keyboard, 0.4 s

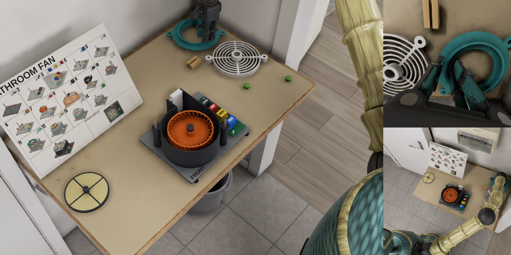R 55 1087 1242, -1 100 -1, -52 0 86, 23. Base. Camera 2008, 0 80 60, 100 0 0

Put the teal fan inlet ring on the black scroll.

> f1
